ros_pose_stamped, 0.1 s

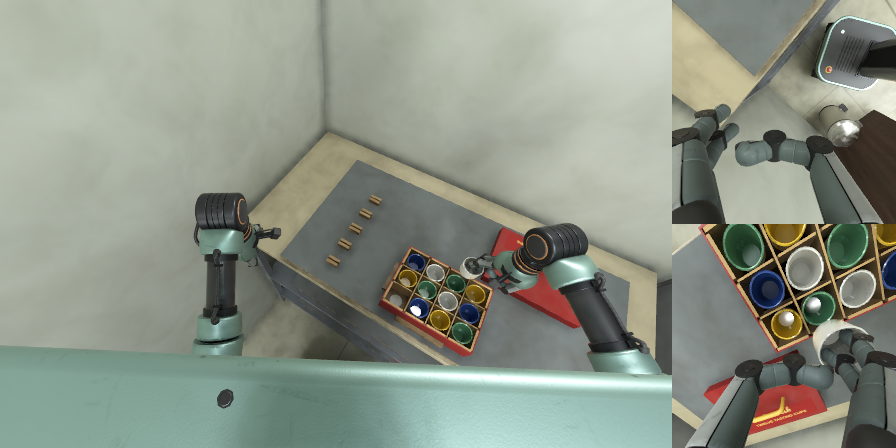R 367 -385 999, 1 0 -100, 81 58 1, 15, tips 0 27 100, 12 68 146, -12 49 146. L 403 214 1038, 7 0 -100, -98 -18 -7, 19, tips 0 -26 100, 12 -66 146, -12 -59 147. Base. Camera 121 1 1678, 52 2 -85, 4 -100 0
right_pose: {position: {x: 0.3673, y: -0.3850, z: 0.9989}, orientation: {x: 0.456, y: 0.890, z: 0.003, w: 0.002}}
right_gripper: {position: 0.0147}
right_thumb: {thumb_x: 0.0000, thumb_y: 0.0268, thumb_z: 0.1000}
right_index: {index_x: 0.0115, index_y: 0.0677, index_z: 0.1465}
right_middle: {middle_x: -0.0115, middle_y: 0.0494, middle_z: 0.1463}
left_pose: {position: {x: 0.4027, y: 0.2143, z: 1.0381}, orientation: {x: -0.767, y: 0.640, z: -0.027, w: 0.023}}
left_gripper: {position: 0.0193}
left_thumb: {thumb_x: 0.0000, thumb_y: -0.0261, thumb_z: 0.0998}
left_index: {index_x: 0.0115, index_y: -0.0658, index_z: 0.1461}
left_middle: {middle_x: -0.0115, middle_y: -0.0592, middle_z: 0.1466}
base: {forward: 0.0000, left: 0.0000, turn_left: 0.000}

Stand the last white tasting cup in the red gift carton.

right_pose: {position: {x: 0.3559, y: -0.3309, z: 0.9981}, orientation: {x: 0.373, y: 0.928, z: 0.003, w: 0.001}}
right_gripper: {position: 0.0149}
right_thumb: {thumb_x: 0.0000, thumb_y: 0.0266, thumb_z: 0.0997}
right_index: {index_x: 0.0115, index_y: 0.0755, index_z: 0.1437}
right_middle: {middle_x: -0.0115, middle_y: 0.0415, middle_z: 0.1464}
left_pose: {position: {x: 0.4031, y: 0.2144, z: 1.0379}, orientation: {x: -0.767, y: 0.640, z: -0.027, w: 0.022}}
left_gripper: {position: 0.0188}
left_thumb: {thumb_x: 0.0000, thumb_y: -0.0265, thumb_z: 0.1004}
left_index: {index_x: 0.0115, index_y: -0.0653, index_z: 0.1461}
left_middle: {middle_x: -0.0115, middle_y: -0.0590, middle_z: 0.1467}
base: {forward: -0.0002, left: 0.0000, turn_left: 0.000}
